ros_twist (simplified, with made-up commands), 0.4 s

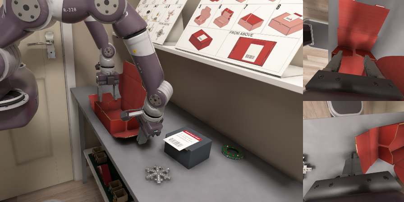R 455 -232 40, -1 40 -92, -2 92 40, 4. L 444 110 74, 0 0 -100, 100 1 0, 65. Base. Camera 138 -812 454, 48 80 -37, 87 -49 7

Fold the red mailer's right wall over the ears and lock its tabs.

right_twist: {linear: {x: 0.000, y: 0.073, z: 0.079}, angular: {x: 0.05, y: 0.00, z: -0.01}}
right_gripper: {position: 0.007}
left_twist: {linear: {x: 0.000, y: 0.000, z: 0.000}, angular: {x: 0.00, y: 0.00, z: 0.00}}
left_gripper: {position: 0.065}
cmd_vel: {linear: {x: 0.000, y: 0.000}, angular: {z: 0.000}}
